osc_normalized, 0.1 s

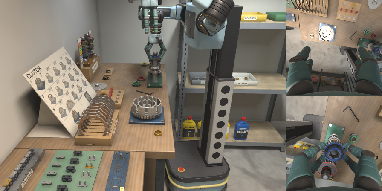R 327 71 173, 0 -1 -100, 99 14 0, 41, tips 20 -28 129, 19 29 131, -19 30 131, -19 -30 130. L 404 380 386, 0 0 -100, 0 -100 0, 112, tips 19 66 131, 19 -66 131, -19 -66 131, -19 66 131. Base. Camera 545 1430 561, -10 -90 -42, -99 11 0

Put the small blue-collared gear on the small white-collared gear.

[0.002, 0.003, -0.007, 0.000, 0.000, 0.000, 0.53, 0.000, 0.000, 0.000, 0.000, 0.000, 0.000, 0.000, 0.000, 0.000, 0.000, 0.000, 0.000, 0.000, 0.000, 0.000, 0.000, 0.000, 0.000, -1.00, 0.000, 0.000, 0.000, 0.000, 0.000, 0.000, 0.000, 0.000, 0.000, 0.000, 0.000, 0.000, 0.000, 0.000, 0.000]
